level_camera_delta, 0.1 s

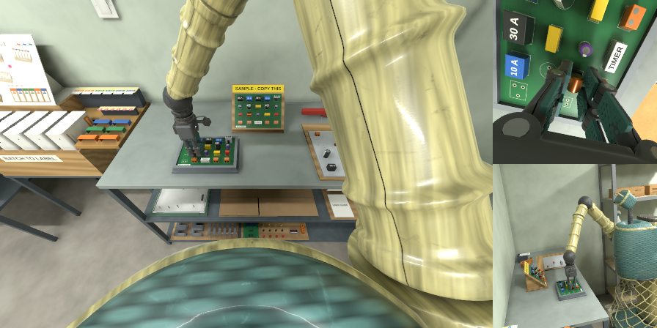R -211 501 507, 1 100 0, -1 0 -100, 19. Base. Camera 555, 0 76 65, 100 0 0

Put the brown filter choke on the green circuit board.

R500506499500500500481 B500500500
